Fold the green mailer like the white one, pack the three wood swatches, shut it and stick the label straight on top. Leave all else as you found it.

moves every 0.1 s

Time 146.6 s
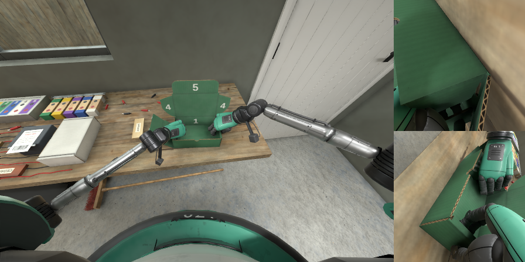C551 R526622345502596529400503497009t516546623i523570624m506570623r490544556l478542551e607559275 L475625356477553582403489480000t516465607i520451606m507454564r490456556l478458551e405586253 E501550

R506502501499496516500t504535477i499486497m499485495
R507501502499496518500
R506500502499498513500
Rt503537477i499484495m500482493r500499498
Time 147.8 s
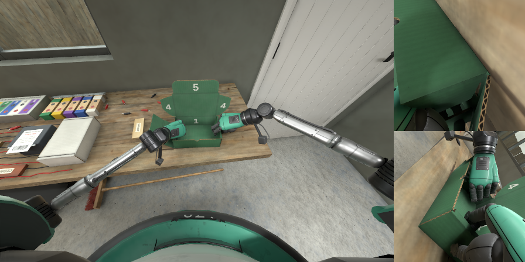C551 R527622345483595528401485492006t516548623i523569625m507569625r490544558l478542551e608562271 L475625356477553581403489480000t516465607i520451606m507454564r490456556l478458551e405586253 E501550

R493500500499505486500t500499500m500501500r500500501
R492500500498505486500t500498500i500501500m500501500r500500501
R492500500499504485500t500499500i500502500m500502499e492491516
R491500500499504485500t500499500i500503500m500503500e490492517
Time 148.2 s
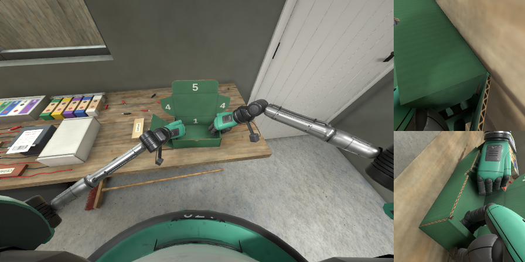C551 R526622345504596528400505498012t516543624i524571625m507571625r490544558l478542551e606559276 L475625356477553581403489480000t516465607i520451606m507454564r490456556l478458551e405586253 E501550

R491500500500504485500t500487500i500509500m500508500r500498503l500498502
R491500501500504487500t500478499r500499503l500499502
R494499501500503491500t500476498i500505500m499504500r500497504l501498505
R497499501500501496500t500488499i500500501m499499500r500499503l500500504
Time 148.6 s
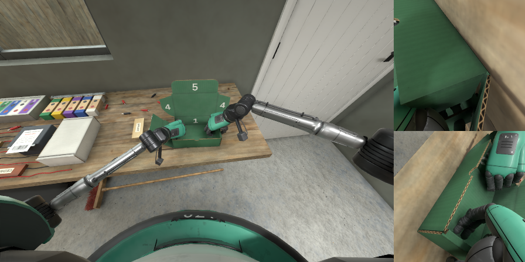C551 R524622345522594528402522503035t516528624i524578625m507578625r490543560l478541553e602557282 L475625356477553581403489480000t516465607i520451606m507454564r490456556l478458551e405586253 E501550

Rt500498500i500497500m500497500l500499503
Rt500503501i500496500m500496500r500500502l500500502
Ri500495500m500495500r500500502l500500502
Ri500496500
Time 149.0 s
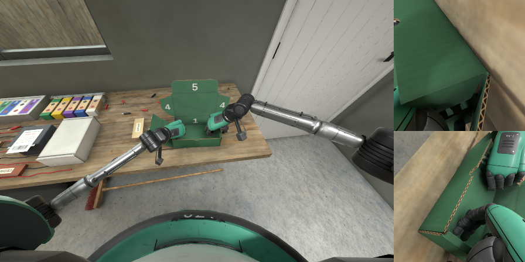C551 R524621345524593528403523504039t515521624i524576625m506574625r490541563l478540557e601557282 L475625356477553581403489480000t516465607i520451606m507454564r490456556l478458551e405586253 E501550

Rt500501500i500498500r500499502l501499502
R499504501499500501500t500504500i500495500m500495500
R498506501498500502500
R498507500500500501500i500495500m500495500
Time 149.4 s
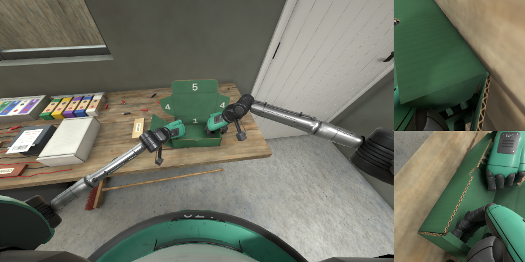C551 R523622345523594527403522503031t516524624i524571625m506569625r490541565l479539559e601558282 L475625356477553581403489480000t516465607i520451606m507454564r490456556l478458551e405586253 E501550

R500506500501500499500t499504500i500495500m500495500
R502505500501500498500i500495500m500495500
Rt500504500i500495500m500495500
R504502501t500504500i500495500m500495500
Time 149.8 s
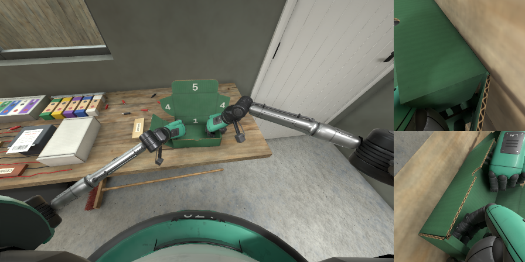C551 R523623345523593528403523503020t515528624i524564625m506562625r490541565l479539559e601558282 L475625356477553581403489480000t516465607i520451606m507454564r490456556l478458551e405586253 E501550

Rt500504500i500495500m500495500
R505502501t500504500i500495500m500495500
R506502501t500504500i500495500m500495500
Rt500499500i500494500m500500499
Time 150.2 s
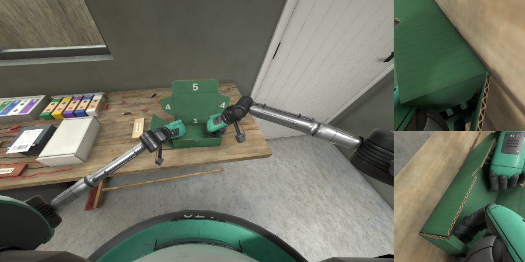C551 R523623345523593528403523503012t515531625i524559626m506559626r490541566l479539559e601558282 L475625356477553581403489480000t516465607i520451606m507454564r490456556l478458551e405586253 E501550

R506502502t501510497i499495498m500494497r500499500
Rt503526489i497487494m499486492r500500498l500500498
R507502502500500502500t505539480i496480490m498479489r500500497
R507501501499498508500t506540478i496479490m498480488r500500497l501500497
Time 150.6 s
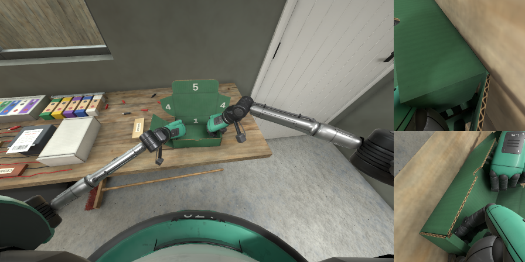C551 R524624345523593529403523502004t515535623i523554624m507554624r490543564l479539558e602558282 L475625356477553581403489480000t516465607i520451606m507454564r490456556l478458551e405586253 E501550

R508499501499497515500t506540478i496484492m498483491r500500498
R509498502499496519500t506541477i495486493r500500498l501501497
R509497502500497519500i498486493m498486492r500500497
R508498503500499514500r500499496l500500498
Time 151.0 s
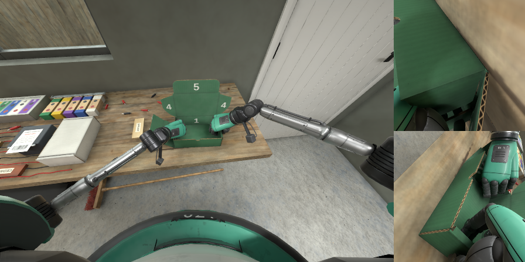C551 R524623344502596528400504495003t515533624i520551623m507552623r489548566l480540555e606559277 L475625356477554581403489480000t516465607i520450606m507455563r490456556l478458551e405586253 E501550

Rl500500498
Ri497489495l500500498
hold
Rt504543475l500501498
hold
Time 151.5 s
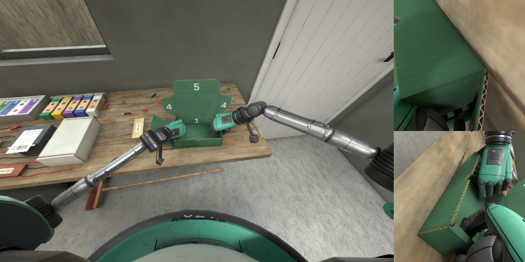C551 R524623345498596528400500495003t516533624i524551624m508552624r489549564l479540552e607559275 L476625356477554581403489480000t516465607i520450606m507455563r490456556l478458551e405586253 E501550

R504499502494502503500
R505497504487502502500t504542477i496488494l499501499
R505498506482502501500
R504500506480502500500t506543475
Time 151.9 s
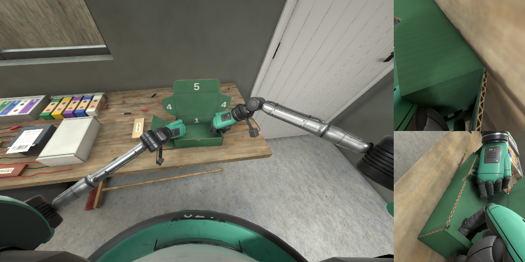C551 R524622345500599516400501494003t513532624i522550623m507551623r489549563l479541551e603559279 L476625356477554581403489480000t516465607i520450607m507455563r490456556l478458551e406586253 E501550

R503503504484503498500t509545474i499490495m498489493l500501500
R502507503489503496500t510544475m498490494
R503508503493503496500i499492496
Ri498493496m503492495r500499499
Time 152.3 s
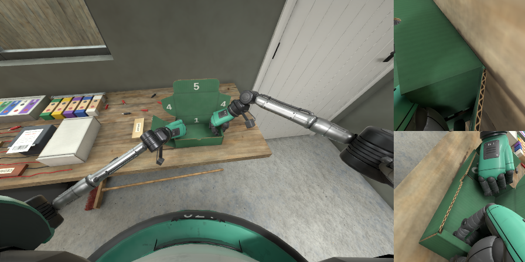C551 R524623346508600505400508495003t510531624i523548622m502550622r490547561l478542551e598559285 L475625357477554581403489479000t516465607i520450607m507455563r490456556l478458551e406587254 E501550

Rt512545475r500499499 Lt506475482i505519484
R504507502
hold
R504507502495503502500t508535486i499495498m499494497
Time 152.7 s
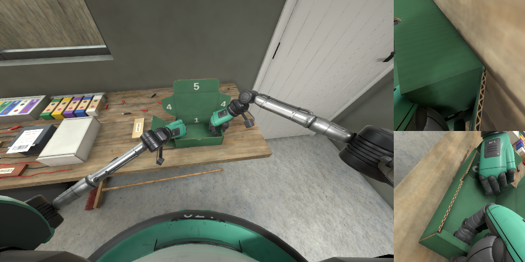C551 R524623346509599505401509495003t511531624i522549622m507549622r490547560l478542551e598559285 L476625357477554581403489479000t516465607i520450607m507455563r490456556l478458551e406586254 E501550

Rt502511497i500498499m499498499r500499500
R504508502t500499500i500501500m500501500r500500501
R504509501496502503500t500499500i500502500m500502500
Rt500499499i500503500m500503500r500500501
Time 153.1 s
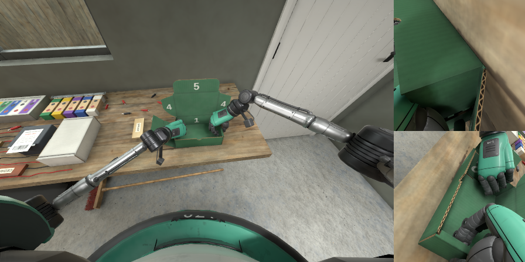C551 R524623346507600504400508495008t510527625i522550622m507550622r490547560l478542551e597559285 L476625357477554581403489479000t516465607i520450607m507455563r490456556l478458551e406586254 E501550

R505509501t501500499i500503500m500503500
R505510501497502502500t502498499i501508501m500509501r500498502l500499501
Rt504495500i501516503m500515503r499498503l501497503e500500500
Rt505490500i501521503m500520503r500496505l500499504
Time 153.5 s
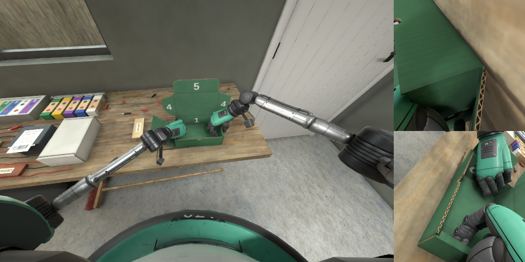C551 R523623346505600503400505496020t512524624i523558623m507559623r490546559l479541552e598559285 L476625356477554581403489479000t516465607i520450607m507455563r490456556l478458551e406587254 E501550

R506509501497501500500t504490500i501517502m500516502r499496506l500499503
R506507501497501501500t501495500m499510501r500494510l499501504
R506500502497501503500t500499500r500495511l500499505
R507490501497501506500i500502500r500496510l501499504
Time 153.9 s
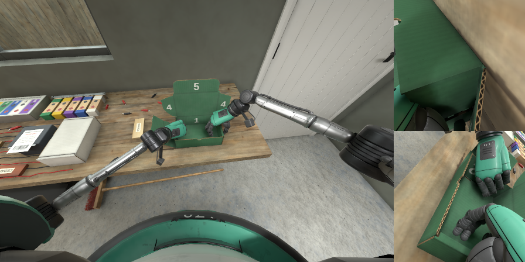C551 R524622346504600503400504496044t515516624i524575625m506576625r490541564l478540557e598558285 L476625357477554581403489479000t516465607i520450607m507455563r490456556l478458551e406587254 E501550

R506478501t500501500i500501500r500498508
R504467502r500498504
R499459501r500499501
R499460500r500500498
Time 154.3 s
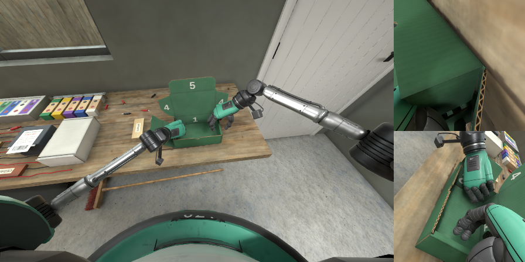C551 R525610345500600501400500497044t515517624i524576625m506576625r490538572l479539559e601555284 L475625356477554581403489479000t517465607i520451606m507454563r490456556l478458551e405586253 E501550

R499467500r500501497
R499477501r500500497
R500489501
R500496501r500500498
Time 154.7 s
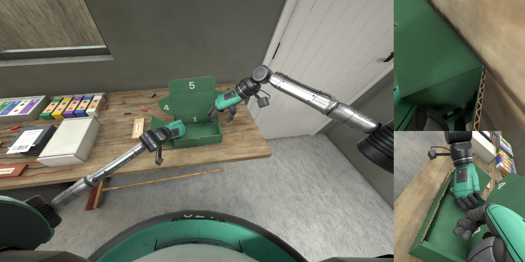C551 R525600345500600500400500497044t515517624i524576625m506576625r490539569l479539559e602552284 L475625356477554581403489480000t517465607i520451606m507454563r490456556l478458551e405586253 E501550

hold
hold
Ri500501500m500501500r500501499 Lt504476484i504518486
R499501501500503501500t500497500i500503500m500504500 L498504501497499500500t502488493i502509494
R498501502500506501500m500503500r500501499 L499503500492497500500t500501500i500501500m500500501
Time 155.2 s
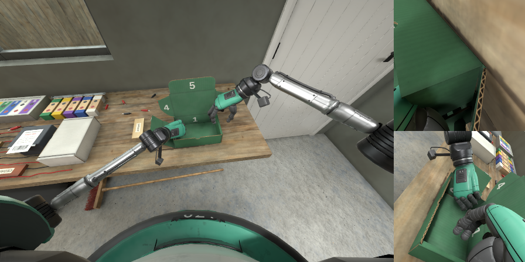C551 R525600345500600500400500498045t515517624i524577625m506577625r490540567l479539559e602552284 L475625356477555580403489479000t516465607i520451606m507454563r490456556l478458551e405586254 E501550

R497500503499508501500 L499501500489496499500i500499500m500500501
R497500504499510501500e504497498 L501499499488497499500t501502499i500498500m500500501
R497500503499511501500 L501498499487497499500t501502499i500498500m500500499
R497500502500511501500 L502494498487497499500t500503499i499497500m500500499
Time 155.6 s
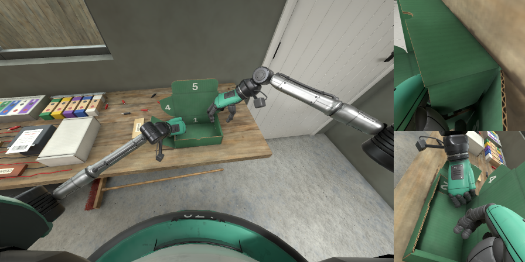C552 R524600346499600499400499509050t515514624i524579625m506579625r490540567l479539559e604551283 L475625355474566570404486477000t516467607i520449607m507454564r490456556l478458551e406584259 E501550

R497500502500511501500 L501480494489498498500t500508500i498488501m500500502r500500503l500501501
R497500502500511501500 L501466489489500497500t500509501i498487501m500503505r500502506l501502505
R497500502499511501500 L500464486487501495500t501505500m500504507r500502504l500501504
R497500502499511502500 L499470484485501494500t501499499m500501508r500502505l500501503
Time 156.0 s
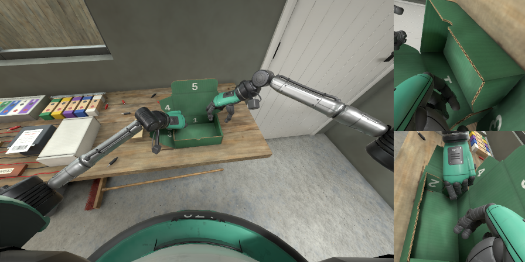C552 R522600347497600499404497527050t515514624i524579625m506579625r490540567l479539559e605551282 L475615351476579556403486479014t517476607i518436608m507457568r490458561l478460555e403580263 E501550

R497500503500511502500 L498475485484501494500t501496499i500498500r500502503l500500502
R497500503500511501500 L498477487483502494500m500499504r500502504
R497500503500511501500 L498478490483502493500t500498500r500500502l501500502
R497500502499512501500 L496478493483501493500r500500502
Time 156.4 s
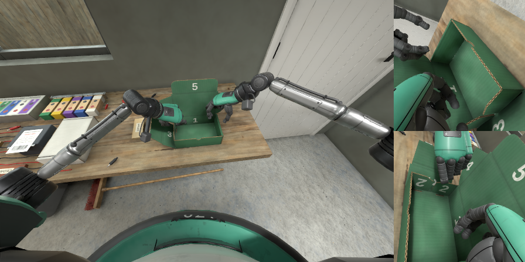C552 R521600348495600499409496541050t515514624i524579625m506579625r490540567l479539559e606551281 L475606345485592537402490484012t518472606i518434608m507456574r490460565l478460557e401576267 E501550

R497500502499512501500 L495478496483501494500l500500502
R497500502499511501500 L494478499483502494500l500500502
R497500503500511502500 L494480500483502493500
R497500503500511502500 L493481501484502493500
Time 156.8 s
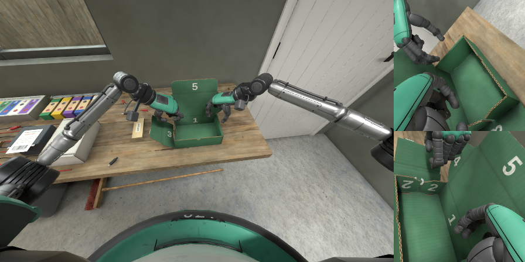C552 R520600349493600499416495554050t515514624i524579625m506579625r490540567l479539559e606551280 L473599343493598518401495487011t518472606i518434608m507457574r490460566l478460559e403572273 E501550

R497500502500509501500 L495484501486501495500
R498500501500506500500 L496488502490501497500
R499500500500503500500 L498493501494500498500
L499497500498500499500
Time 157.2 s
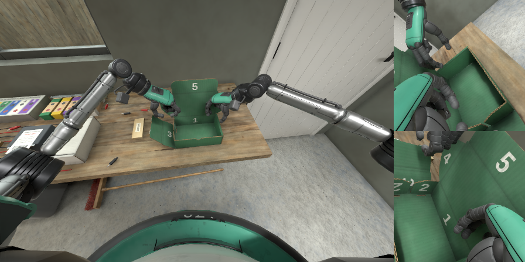C552 R519600350492600500423494563050t515514624i524579625m506579625r490540567l479539559e606552280 L471593343500600500401500490011t518472606i518434608m507457574r490460566l478460559e405570277 E501550

hold
hold
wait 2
L500500499
R501499499 L500499498
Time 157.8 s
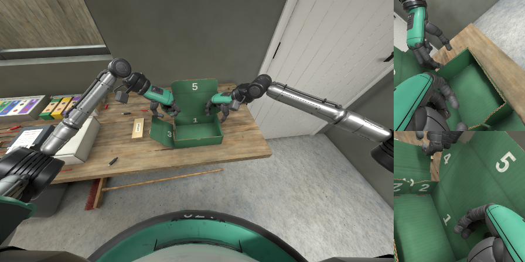C552 R519600350492600500423494563050t515514624i524579625m506579625r490540567l479539559e606552280 L471593343500600500401500490011t518472606i518434608m507457574r490460566l478460559e405570277 E501550

R501499498
hold
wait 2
Lt500500501i500499501
Lt500505507i499493509m499500508
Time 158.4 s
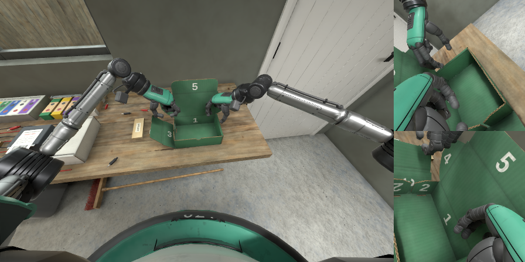C552 R519600350492600500423494563050t515514624i524579625m506579625r490540567l479539559e607551279 L471593342500600500401500490012t518472607i518434608m507457574r490460566l478460559e404570276 E501550

R500500500 Lt501518516i500479517m498492529
Lt501531517i503467515m498465546
Lt499533510i504469506m500443541
Lt498524501i506482500m501452523
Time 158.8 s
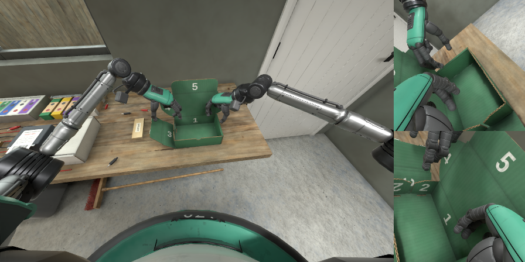C552 R519600350492600500423494563050t515514624i524579625m506579625r490540567l479539559e607551280 L471593342500600500401500490083t518505625i520398625m505415624r490460566l478460559e404570276 E501550

Lt497512498i504493499m502470504
Lm501486500
Li501500500
hold
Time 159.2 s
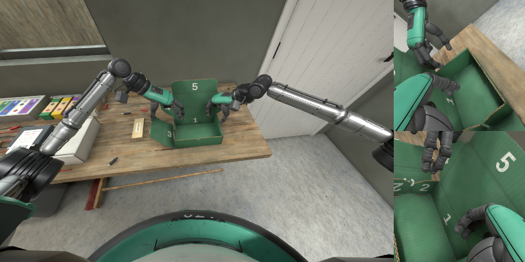C552 R519600350492600500423494563050t515514624i524579625m506579625r490540567l479539559e607551280 L471593342500600500401500490096t515513623i523395625m506394626r490460566l478460559e405570276 E501550

R499501500499502500500 L498500499t500496502i500505501m500506500
R497505500499505500500e499499502 L492500498500500499500t500490502i500510501m500512500
R495511499498509500500 L484501497500500498500t500488501i500511500
R493515499498513501500 L478501497500500498500t500487501m500511500
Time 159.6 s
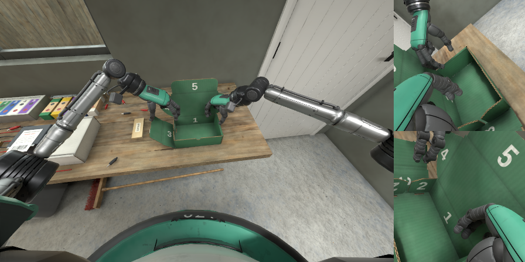C552 R517603349491600498429495570050t515514624i524579625m506579625r490540567l479539559e606551280 L467593341502600500401502489082t515503624i523407626m506405626r490460566l478460559e402570275 E501550

R491517498497515501500 L474501496500500497500i501507499m500511500
R491519498497516500500 L473501495501500497500i501511500m500512500
R491519499497516500500 L473502495500500497500t500498498i500512500m500512500
R492519499497517500500 L473502496500500497500t500493499i500512500m500512500
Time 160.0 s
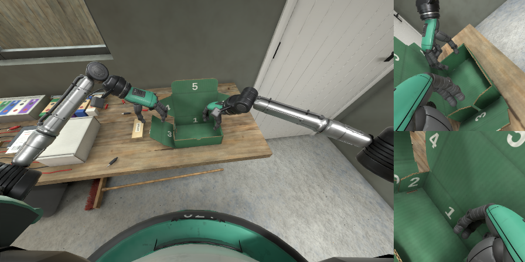C552 R514610349490599496444498583050t515514624i524579625m506579625r490540567l479539559e603556281 L458593340505600501401505490063t515496625i524417626m506418626r490460566l478460559e397569269 E501550

R491518499498517501500 L473501496500499497500t500490500i500505500m500506500
R492519498497516500500 L472501496500499497500t500489500i500505500m500505500
R492521498497515500500 L473501495500500497500t500494500i500501500m500501500
R492524499498515500500 L473502495500500497500t500493499i499506499m500507498r500500499
